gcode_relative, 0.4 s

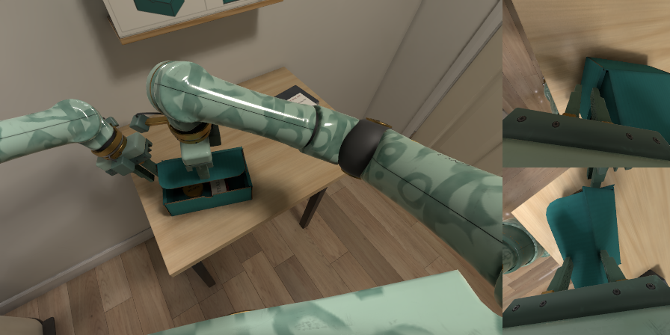R 438 34 174, 15 1 -99, 99 4 15, 51. L 495 169 74, -4 -38 -92, 2 -92 38, 18. Base. Head -10 55. Camera 116 -13 597, 56 -10 -82, -18 -98 0

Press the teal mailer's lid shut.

T1 G91 G1 X-5.5 Y-1.0 Z-12.9 A0.3 B-12.0 C0.1 S50.5
T2 G91 G1 X0.0 Y0.0 Z0.0 A0.0 B0.0 C0.0 S15.9
